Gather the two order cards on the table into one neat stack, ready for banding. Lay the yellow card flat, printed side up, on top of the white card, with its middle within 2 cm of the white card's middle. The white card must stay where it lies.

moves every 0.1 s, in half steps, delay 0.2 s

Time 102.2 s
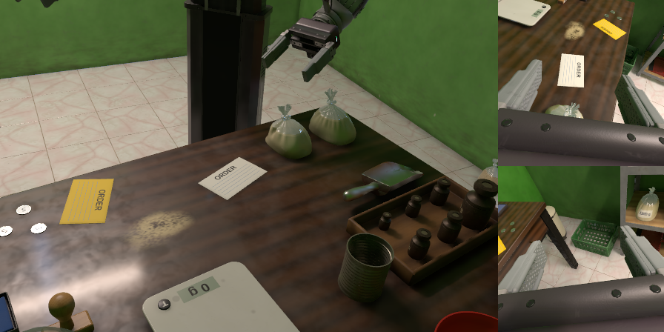C535 R380583529453537419416509553094e376502588 L525592472439541432427505568094e582504498

hold
L492500494503498497500
L477504486508494491500
L459506475512490486500
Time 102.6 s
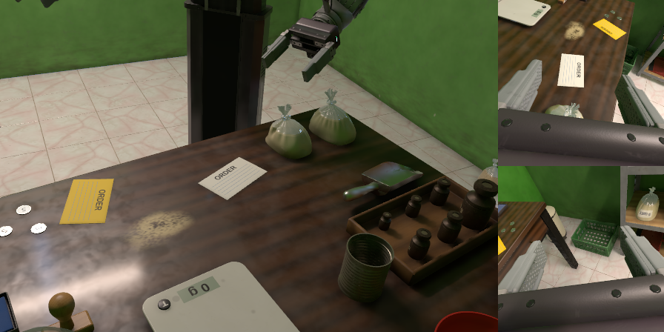C535 R380583529453537419416509553094e376502588 L525592472440542432427505568094e581504497

L441508466517488480500
L431512460522484477500
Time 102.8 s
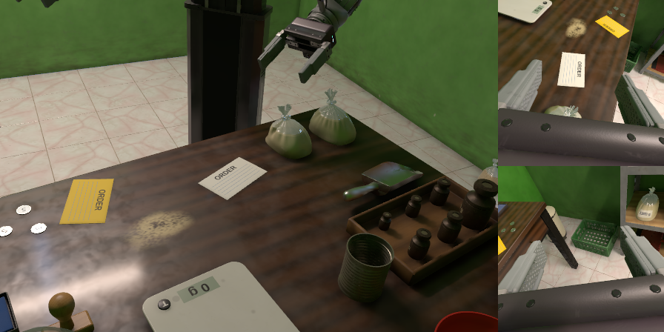C535 R380583529453536419416509553094e376502588 L521593469444548432425506566094e575503491

L423514461523482474500
L416512459524480476500
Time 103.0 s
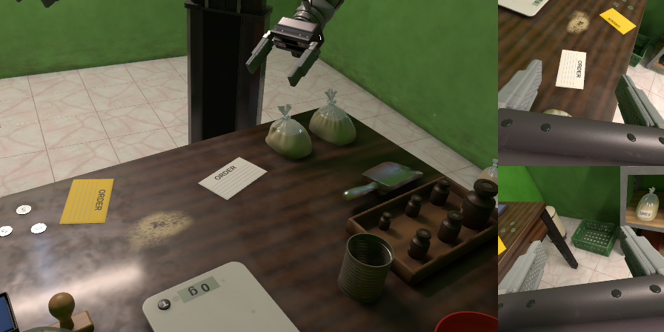C535 R380583529453537420416509553094e376502588 L514595465452558434422507562094e558499479

L407512457523478478500
L403512456518476484500
